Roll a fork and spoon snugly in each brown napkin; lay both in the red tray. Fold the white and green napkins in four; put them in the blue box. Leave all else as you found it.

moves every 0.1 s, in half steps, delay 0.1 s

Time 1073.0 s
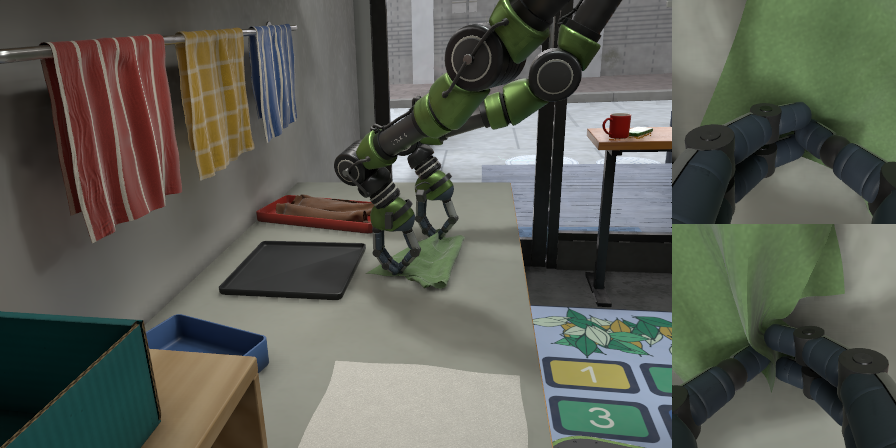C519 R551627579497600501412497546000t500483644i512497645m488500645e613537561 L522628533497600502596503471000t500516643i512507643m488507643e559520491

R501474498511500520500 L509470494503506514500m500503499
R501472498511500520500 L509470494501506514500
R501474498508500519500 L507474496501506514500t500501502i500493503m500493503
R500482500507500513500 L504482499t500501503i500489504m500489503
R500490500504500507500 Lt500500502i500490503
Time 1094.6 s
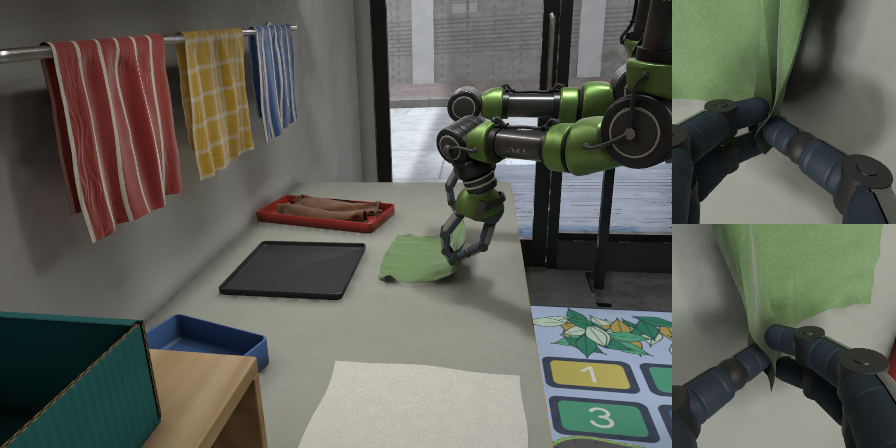C519 R564610577463593509410462522000t500483644i512497645m488500645e650545549 L555618519470595507592531477000t500496643i512483646m488484646e606545451

R444518513499500494500 L467514508
R447522512498500492500 L466514506499500496500
R453524511500500492500 L468510505499500496500
R459524510500500490500 L470510505499500494500
R461524507498500490500 L470508505
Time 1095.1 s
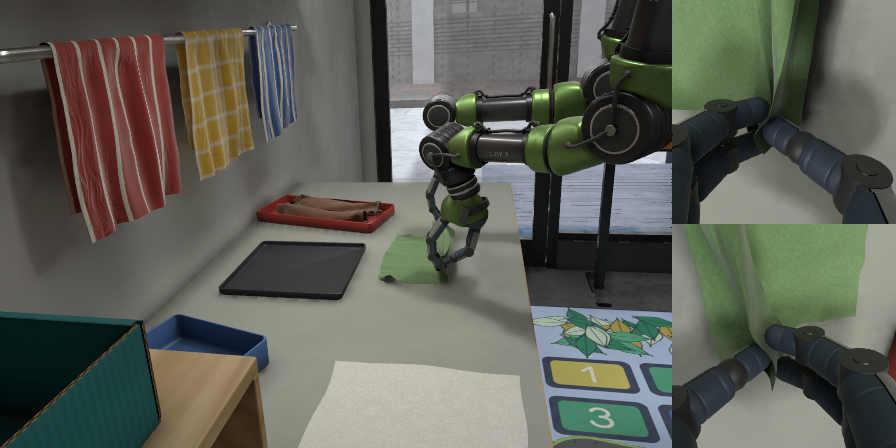C519 R553615579468594508408467522000t500483644i512497645m488500645e636543553 L548621520472596506593528477000t500496643i512483646m488484646e601544456

R461526507498500490500 L471510507499500494500
R461526509498500490500 L471510507499500494500
R473526506496500484500 L481510505497500488500
R488524503495500481500 L492510500495500481500
R500522500494500475500 L500512500494500477500
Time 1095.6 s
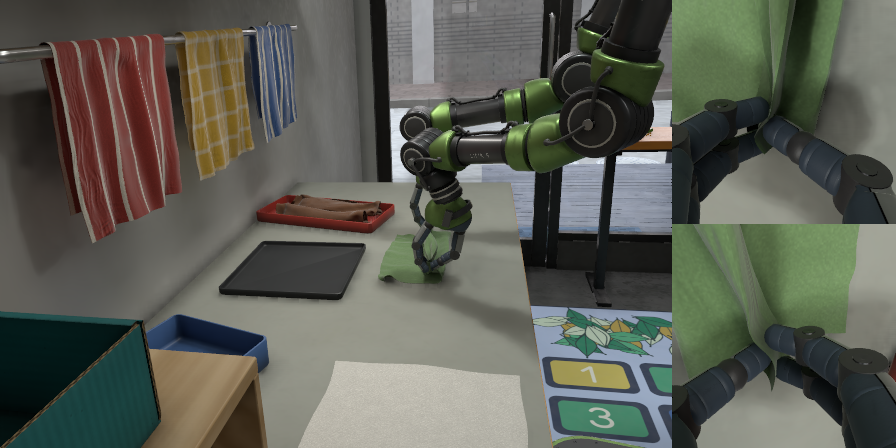C519 R545621581475597506406475523000t500483644i512497645m488500645e621539557 L542624522477597505594523476000t500496643i512483646m488484646e595543462

R504520499494500473500 L504512499494500475500
R504520499494500473500 L505512497494500475500
R506520499494500475500 L505510497494500475500
R506512499496500482500 L503506497496500482500
R506504499498500490500
